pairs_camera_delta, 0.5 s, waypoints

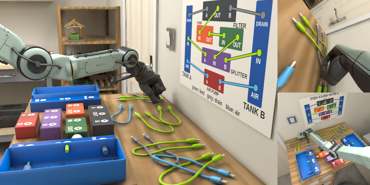R 83 42 1253, 49 86 12, 25 -27 93, 0, tips 22 47 130, 25 64 131, 8 53 80, -13 49 72. Base. Camera 371, 0 -97 -25

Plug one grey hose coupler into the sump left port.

position x=+0 y=-82 z=-23 rotation rx=-5.0 ry=+0.4 rz=-2.0 thumb thumb_x=+2 thumb_y=+16 thumb_z=-9 index index_x=+3 index_y=-15 index_z=-9 middle middle_x=+0 middle_y=+2 middle_z=-5 ring ring_x=+0 ring_y=+1 ring_z=-4
